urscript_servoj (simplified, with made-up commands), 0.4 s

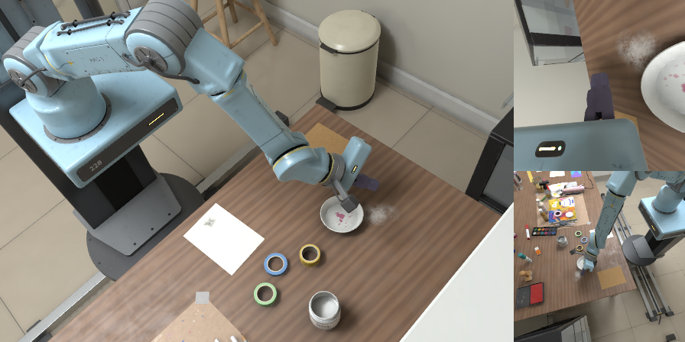R joints -19 61 6 92 138 34 63, 685 321 65, 59 57 -57, 0 -70 -71, 0. Torso joints 533. Base. Camera 983 -147 921, -48 32 -82, 69 71 -13
servoj([-0.3262, 1.0688, 0.0978, 1.6108, 2.4142, 0.5957, 1.1005])
rq_move(255)
set_torso([0.533])
set_base([0.000, 0.000, 0.0000])

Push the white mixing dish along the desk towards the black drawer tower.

servoj([-0.2789, 1.0771, 0.0824, 1.6841, 2.3658, 0.6941, 1.0470])
